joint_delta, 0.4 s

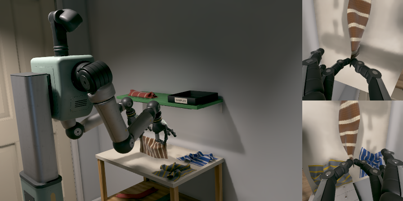R joints 18 -3 -21 93 -3 -91 22, 604 -59 134, 33 6 -94, 94 3 33, 0, tips 0 -8 145, 23 77 145, 0 9 147, -23 78 145. L joints 14 -3 -6 97 -8 -93 15, 604 156 133, 32 -5 -95, -95 -1 -32, 0, tips 0 5 145, 23 -77 145, 0 -12 147, -23 -78 145. Torso joints 846. Base. Camera -616 -1334 701, 66 73 -18, 74 -67 -6

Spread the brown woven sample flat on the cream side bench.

R476514484503506528509501t500522488i500500500m500467480r500500500 L471509492503502532505500t500478487i500499500m500534481r500500500 B500500500
